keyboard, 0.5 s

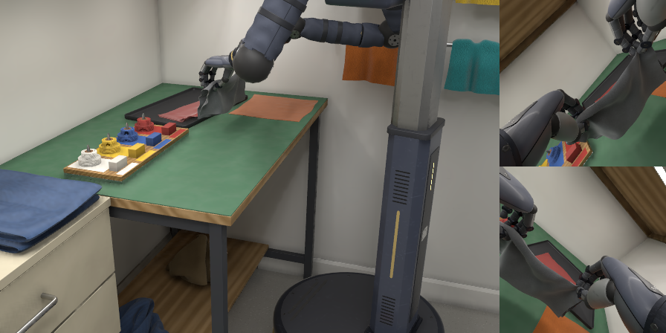R -23 430 1916, -35 92 19, -88 -39 28, 0, tips 15 43 122, 22 56 124, 4 54 124, -12 52 122, -28 54 109. L -110 456 1753, -35 92 19, 68 39 -62, 0, tips 16 -44 122, 21 -58 125, 4 -58 125, -12 -54 122, -28 -56 109. Base. Camera 596, 0 38 93, 100 0 0

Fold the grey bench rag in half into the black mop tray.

R> r1 w1 L> w1
